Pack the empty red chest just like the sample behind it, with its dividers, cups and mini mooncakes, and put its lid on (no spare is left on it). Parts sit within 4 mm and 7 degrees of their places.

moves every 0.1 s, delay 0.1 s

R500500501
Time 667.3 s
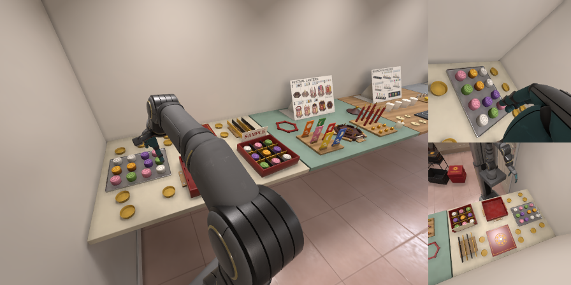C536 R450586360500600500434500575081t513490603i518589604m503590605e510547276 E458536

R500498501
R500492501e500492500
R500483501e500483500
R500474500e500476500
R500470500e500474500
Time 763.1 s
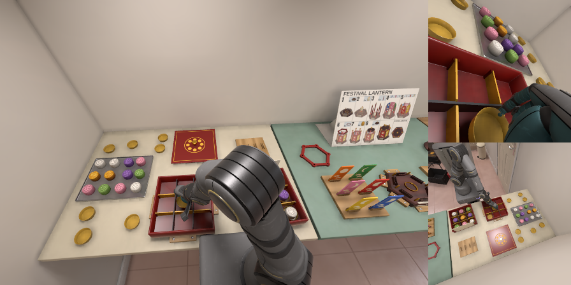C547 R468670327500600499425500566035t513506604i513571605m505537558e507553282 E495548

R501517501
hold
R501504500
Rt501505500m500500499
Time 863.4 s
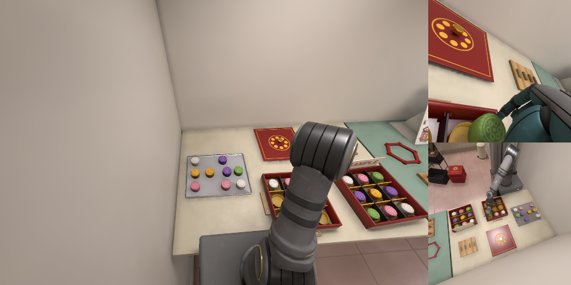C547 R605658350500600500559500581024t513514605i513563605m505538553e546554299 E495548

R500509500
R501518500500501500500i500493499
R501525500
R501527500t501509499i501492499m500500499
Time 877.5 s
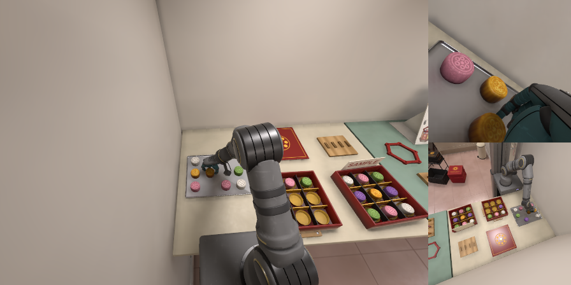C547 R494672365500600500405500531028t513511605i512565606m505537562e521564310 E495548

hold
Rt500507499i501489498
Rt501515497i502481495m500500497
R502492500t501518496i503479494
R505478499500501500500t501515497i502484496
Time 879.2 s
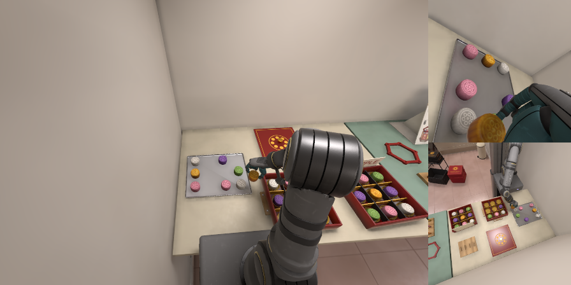C547 R543651347500600500417500555025t513513604i513562605m506538554e537548289 E495548

R566502476500510499500
R566504476499510499500i501488498
R565506476499510499500t500508499i501490498
R565509476499509500500t500506499i501493499
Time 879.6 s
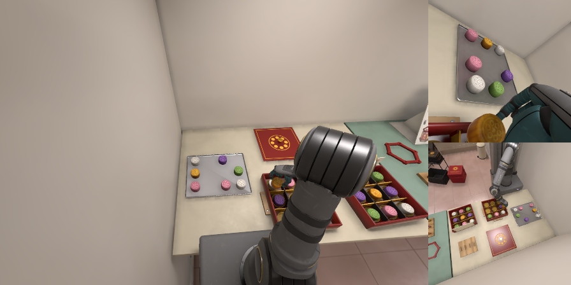C547 R568652337500600501425500566024t513513605i512562605m506538553e544550291 E495548

R558513479500508500500t500504499i501495499m500500501
R546518483500507500500t500503500i501496500m500500502
R531517489t500503500i500497500m500499503
R516511494t500506500i500495500m500499503
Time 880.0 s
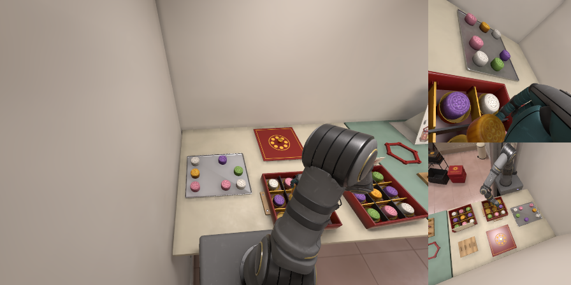C547 R585657331499600500430499572026t513512604i513562606m506537555e553555298 E495548

R506504498500501499500t500505500
Rt500504500i501496499
Rt500503500m500500501
Rt500503499i500497499m500500502
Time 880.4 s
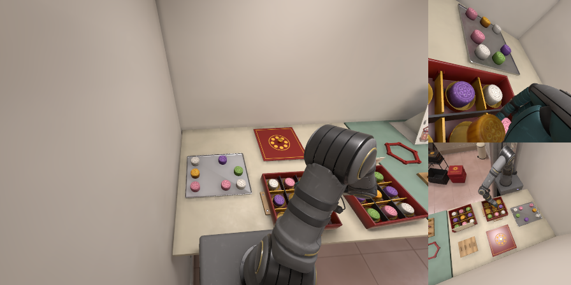C547 R587658330500600501431500572025t513512605i512562606m506537557e554556299 E495548

R500500501t500504499
Rt501509499i501493499m500500501
R500505501t501511499i502491499m500500498
R499513502499501500500
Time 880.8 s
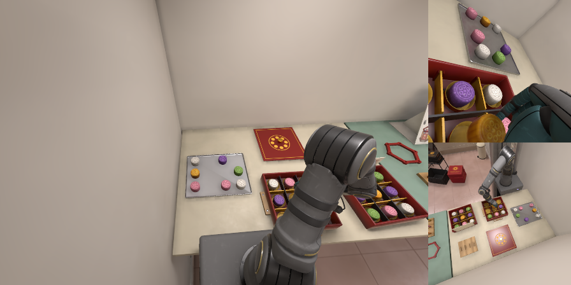C547 R587658330500600501431500572025t513512604i512562605m505537558e554556299 E495548

R499521503499502500500m500500497
R499526502t500507499i500491498
R499526501t500505500i500493499m500500498
R500523500t500504500i500494499m500501499
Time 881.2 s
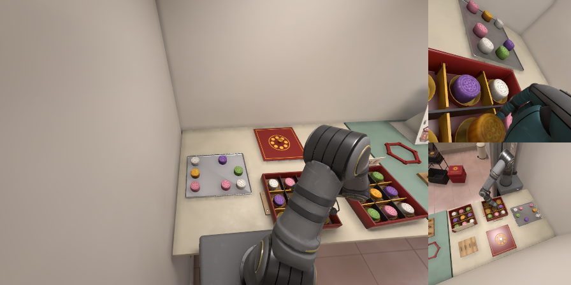C547 R587666331500600500432500574024t513513604i513562605m506537555e556561303 E495548

R499516500i500496500m500501500
R500509500t500504499m500500502
hold
Rt501503499i501496499m500499503
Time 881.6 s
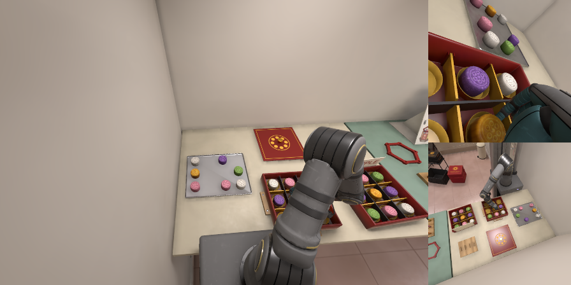C547 R586671330500600500432500574025t513512604i512562606m506537556e558563305 E495548

Rt500502500i500497499
Rm500500502
Rt500502500i500498500
R500499501t500501500i500499500m500500499
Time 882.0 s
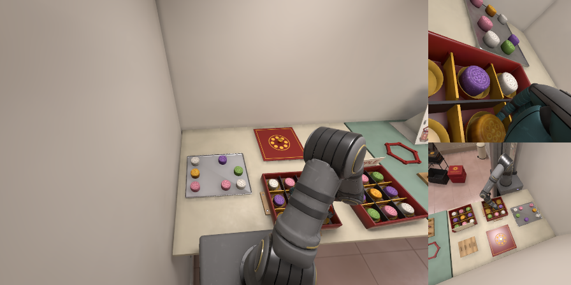C547 R587671331500600500432500574026t513511604i512562605m506536558e558563305 E495548

Rt500500499i501500500
Rt500499500i500501500
R500497500t500498500i500502500
R500485500t500497500i500503500
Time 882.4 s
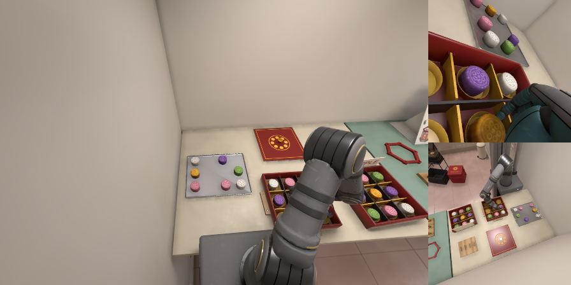C547 R587671331500600500432500574028t513510604i512564606m506536557e558563305 E495548

R498472502t500496500i500506500m500500501
R486464510500502500500t500498500i500506500m500500503
R471465520500504500500t500501500i500504500m500500504
R457473529500507500500
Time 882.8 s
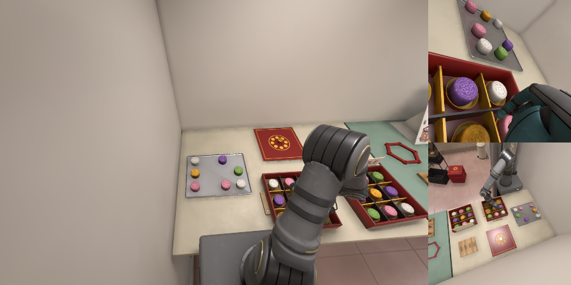C547 R583660334501600500434500575034t513507604i512570606m506536560e552556299 E495548

R450481535500508501500m500500502
R446488537500508501500
R445492538500508501500m500500501
R444495538500508500500
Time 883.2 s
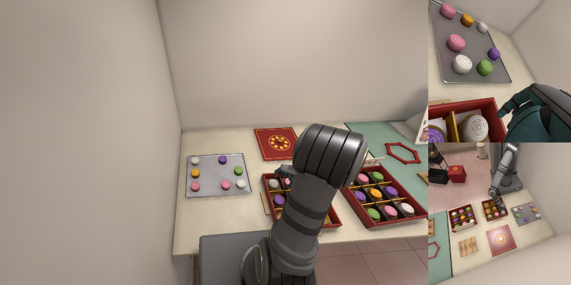C547 R565655346500600500441500581032t513509604i512570606m506536562e542550293 E495548

R445497538500509500500
R445498538501509500500
R445500538501509500500
R445501538501509500500
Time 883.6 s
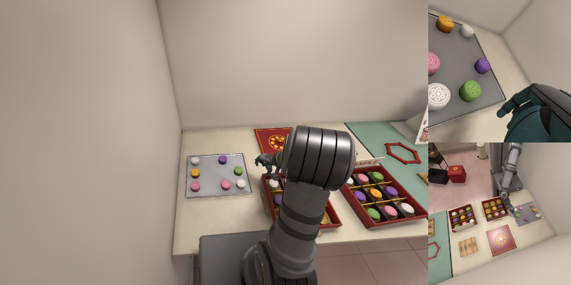C547 R546654359500600499450501587032t513509604i512570606m505536562e536550292 E495548

R445503539501509500500
R445505539501508500500
R445507538500508500500
R446511537500508500500
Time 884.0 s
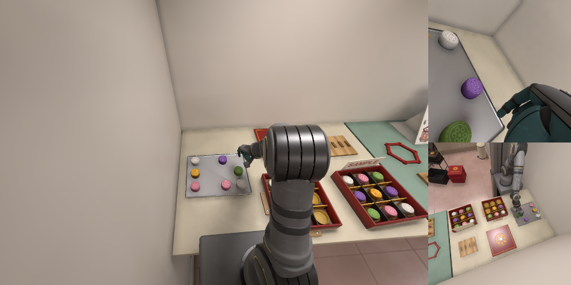C547 R528656372500600499459501591032t513509604i512570606m505536562e529552297 E495548

R448515536501508500500
R457519530501507501500
R469521522501505500500
R484516513
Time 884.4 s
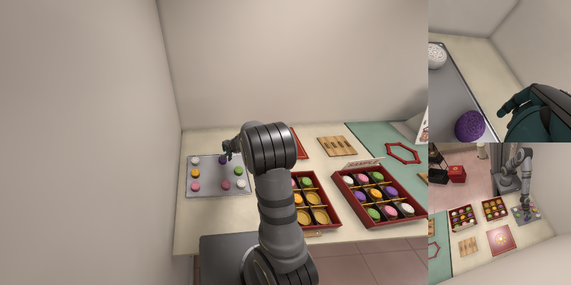C547 R513661382500600499466500594032t513509604i512570606m505536562e523557302 E495548

R493508506
hold
hold
hold
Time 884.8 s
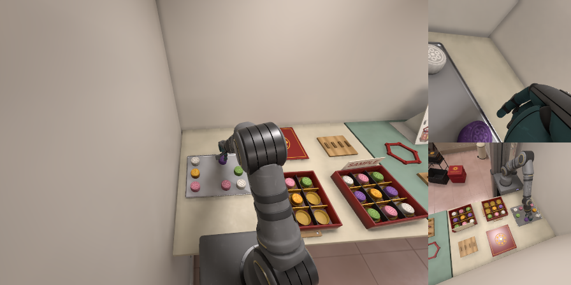C547 R510664384500600500468500595032t513509604i512570606m505536562e521561306 E495548

R502509501500501501500t500497501i501502500
R502517501
R502521501t500498500i500502500
R501518501
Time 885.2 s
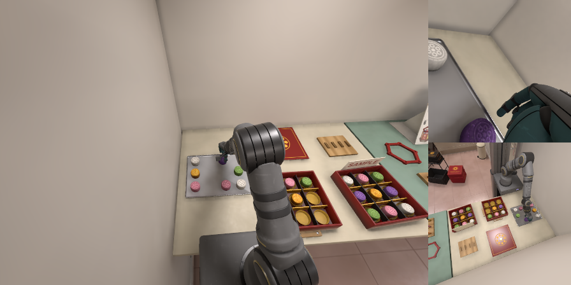C547 R510668384500600500469500595035t513506605i513572606m505536562e521562307 E495548

R501511501
hold
hold
hold
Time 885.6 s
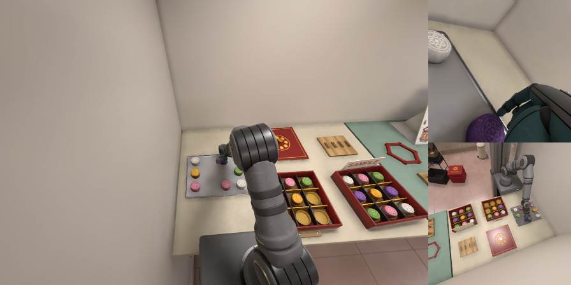C547 R511671384500600500468500595036t513506604i513572606m505536562e519565310 E495548

Rt500504500i500499500
Rt500506500i500493500
Ri500491500
Rt500505500i500496500
Rt500504500i500496500
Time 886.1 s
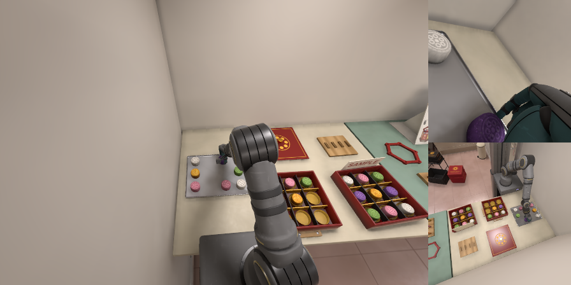C547 R511671384500600500468500595028t513511604i513566606m505536562e519565310 E495548

Rt500499500i500498500
Rt500510499i501487498m500500499
Rt501521496i502478494m500500497
R501498499t502526494i503475493
R503486498500501500500t502521496i503481495m500500497
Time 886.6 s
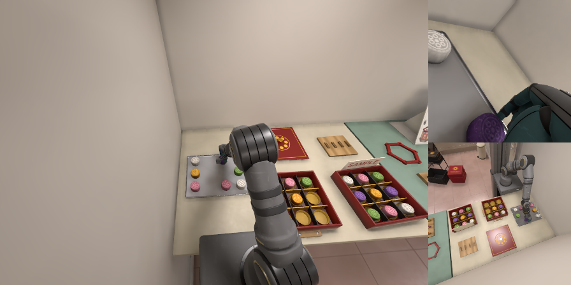C547 R511671384500600500469500595023t513513604i512562605m506536560e519565310 E495548

R508472495500503500500t501518497i503483496m500500497
R522463488500507500500t501513498i502487498
R537462480500512500500t500510499i500491499m500500497
R549469474500516500500t500507499i500493499
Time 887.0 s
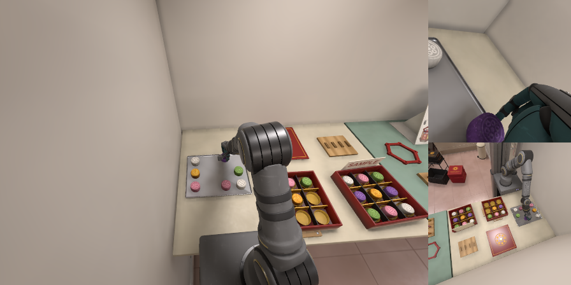C547 R515663382500600500473500596023t513514604i513562605m506536557e523560305 E495548

R555475470500519500500t500505499i500494499m500500498
R558482468500519500500t500504499i501496499m500501499
R560486467499520500500t500503500i501497500m500501501
R561490466499520500500t500503500m500500502
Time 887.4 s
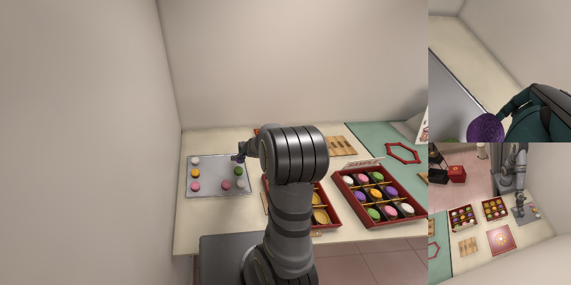C547 R533654372500600501494499600025t513513604i512563605m506537555e530551294 E495548

R560493466499521500500t501507499i501494499
R560495466499521500500t501508499i501493498
R560496466499521499500t500506500i500494499m500500499
R560498467500520499500t500508499i500493499
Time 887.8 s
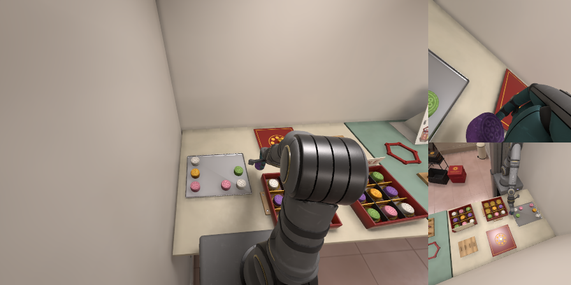C547 R553651360499600500518500598024t513513604i513563605m506537557e535547285 E495548

R560499467500520499500t501512498i501489498m500501498
R560500467500520500500
R560501467499521500500t500510499m500501498
R561503467499521500500t500508499i501490498
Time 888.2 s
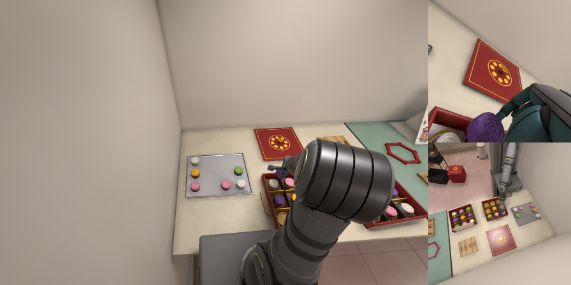C547 R574651349500600501541499591024t513514604i513563605m506538555e538545280 E495548

R560505468499521499500t500507499i501491499e505503511
R560507468500520499500i501492499e504505519
R557510470500519499500i501493499
R549514474500516499500t500507499
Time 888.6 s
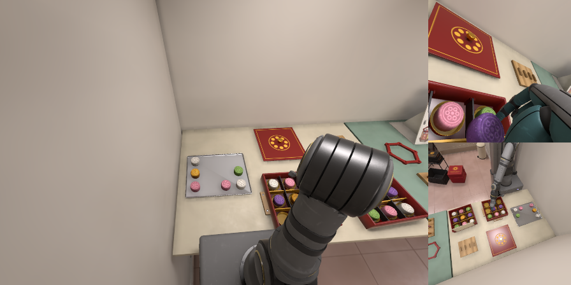C547 R594653337500600500562500578025t513513604i513562605m506538554e540546282 E495548

R537517481500513500500t500506499i500494499m500499501
R522513489
hold
Rt501505500i501496500m500500502
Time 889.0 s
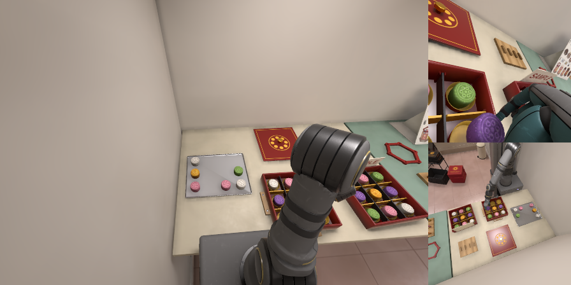C547 R606658331499600501572500569025t513513604i512562605m506537554e543550292 E495548

hold
R500500500499500499500m500500502
Rt500505500
hold
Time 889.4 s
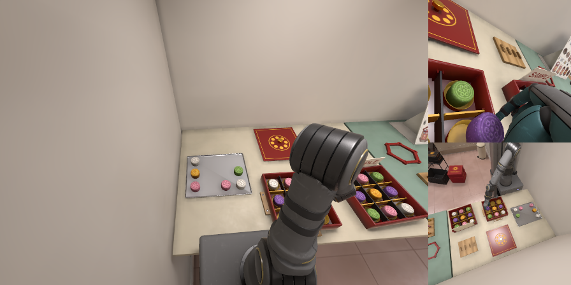C547 R606658331500600500572500569025t513513604i513563606m506537556e543551293 E495548

hold
R500508501
R501517501500500501500t500504499i500495499m500500501
R501525501i500496499
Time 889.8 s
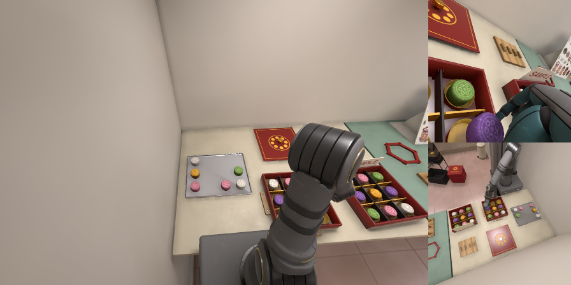C547 R606659331500600500573500569025t513513605i513563606m506537557e543551294 E495548

R501527500t500503499m500500501
R500524500t500506499i501495499
R500519500
R500511500t500506500
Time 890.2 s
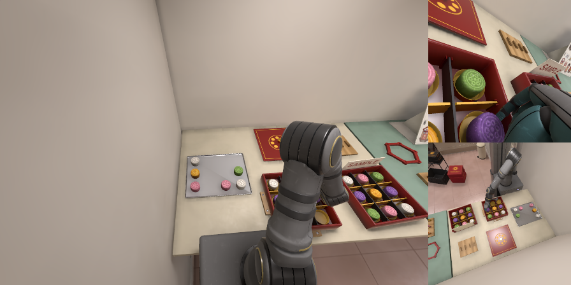C547 R606668331499600500573501569025t513513604i513563605m506537558e543557304 E495548

R500505500t500506500i500494500m500500499
Rt500507499i500493499
Rt500507499m500500498
Rt500506499i501494499
